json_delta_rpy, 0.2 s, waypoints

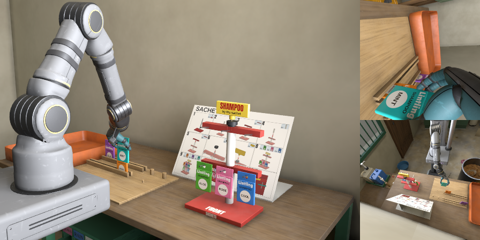R 474 187 142, 59 -2 -80, 2 100 -1, 52, tips 13 7 105, 17 73 105, 3 70 105. Base. Camera -361 -738 481, 77 61 -19, 62 -78 1

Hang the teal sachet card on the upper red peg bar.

{"arm": {"position": {"x": -10.4, "y": -79.8, "z": 14.8}, "rotation": {"roll": -0.1, "pitch": 4.2, "yaw": 0.0}, "grip": 0.46, "thumb": {"thumb_x": -0.1, "thumb_y": 8.3, "thumb_z": -0.3}, "index": {"index_x": -0.5, "index_y": -6.1, "index_z": 0.0}, "middle": {"middle_x": 0.3, "middle_y": -0.9, "middle_z": -0.3}}, "base": {"forward": -0.1, "left": -0.1, "turn_left": 0.0}}
